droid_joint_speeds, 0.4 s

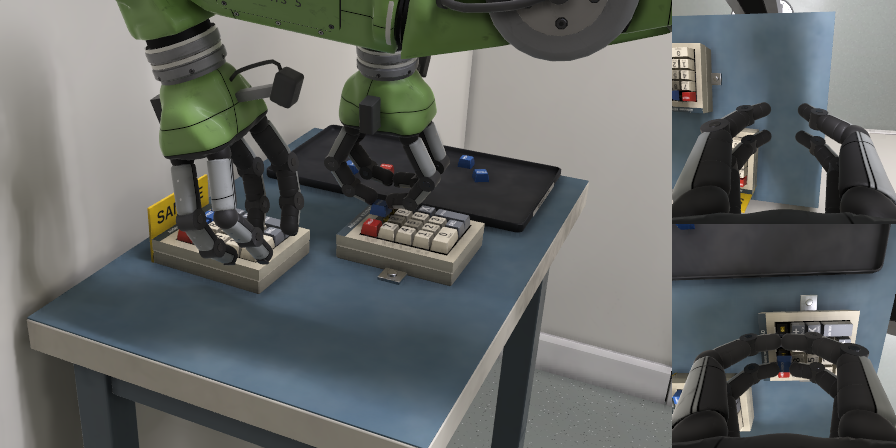R joints -36 2 37 61 123 134 -15, 447 27 53, 0 -15 -99, -100 1 0, 0, tips 18 -10 128, 18 5 127, -18 13 130, -18 -13 131. L joints 9 2 60 35 117 156 15, 478 251 102, -31 -11 -95, -2 99 -11, 30, tips 18 23 146, 18 -23 147, -18 -23 147, -18 23 147. Torso joints 819. Base. Camera 126 841 452, 38 -81 -44, -90 -44 2

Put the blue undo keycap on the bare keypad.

[0.00, 0.03, -0.08, 0.00, 0.07, -0.10, 0.07, 1.00, 0.000, 0.000, 0.000, 0.000, 0.000, 0.000, 0.000, 0.000, 0.000, 0.000, 0.000, 0.000, 0.00, 0.00, 0.00, 0.00, 0.00, 0.00, 0.00, 0.77, 0.000, 0.000, 0.000, 0.000, 0.000, 0.000, 0.000, 0.000, 0.000, 0.000, 0.000, 0.000, 0.000, 0.000, 0.000, 0.000]
